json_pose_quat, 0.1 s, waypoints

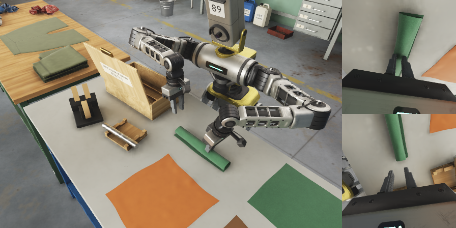R 396 11 116, 1 13 -99, 99 -12 -1, 28. L 422 203 40, -3 -26 -97, 99 -12 0, 15. Base. Camera 1009 524 780, -56 -51 -66, -67 74 0
{"right": {"position": [0.396, 0.011, 0.116], "rotation": [0.046, -0.745, -0.663, -0.048], "gripper": 0.028}, "left": {"position": [0.422, 0.203, 0.040], "rotation": [0.087, 0.740, 0.659, -0.097], "gripper": 0.015}, "base": [0.000, 0.000, 0.000]}

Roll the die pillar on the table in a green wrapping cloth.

{"right": {"position": [0.396, 0.011, 0.117], "rotation": [0.049, -0.745, -0.663, -0.051]}, "left": {"position": [0.437, 0.202, 0.038], "rotation": [0.086, 0.741, 0.658, -0.099]}}
